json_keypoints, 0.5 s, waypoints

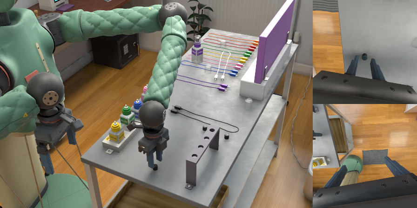R 523 -444 287, 0 0 -100, 0 -100 0, 110. L 681 -154 38, 0 0 -100, 35 94 0, 34. Base. Camera 1051 -1091 998, -29 76 -58, 95 32 -4
{"right": {"points": [523.7, -443.9, 407.1, 523.5, -379.0, 287.1, 523.5, -509.0, 287.2]}, "left": {"points": [680.9, -154.0, 158.3, 690.2, -128.6, 38.3, 671.5, -179.3, 38.3]}, "base": [0.0, 0.0, 0.000]}

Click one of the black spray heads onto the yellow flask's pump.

{"right": {"points": [523.4, -443.7, 406.8, 523.2, -378.9, 286.7, 523.2, -508.9, 286.9]}, "left": {"points": [680.1, -153.7, 143.9, 689.7, -128.4, 23.9, 671.0, -179.1, 23.9]}}
